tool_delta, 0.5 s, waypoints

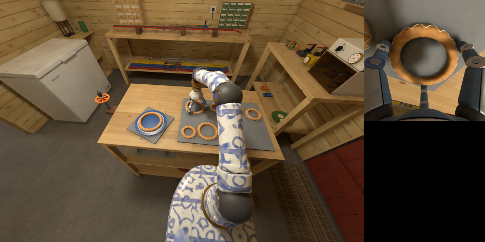R 96 641 625, 1 100 0, -100 1 10, 138, tips 0 -79 147, 66 37 147, -66 37 146. Base. Head 6 53. Camera 1528, 0 80 60, 100 0 0

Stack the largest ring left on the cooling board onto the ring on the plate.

R539567460500500500485t500506502i489495503m511496502 B500500500 E500500
